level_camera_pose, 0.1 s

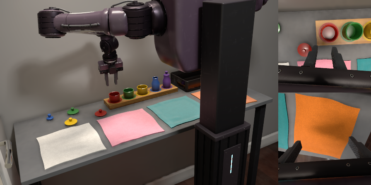R 400 493 1344, -5 100 -2, 77 5 64, 110. L -170 501 1265, -8 97 23, 95 0 31, 32. Base. Camera 646, -3 41 91, 100 7 0
R600623586495600498577505564110 L458625566492597523595500531032 B500500500

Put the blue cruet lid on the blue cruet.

L447627563491597523594500535032
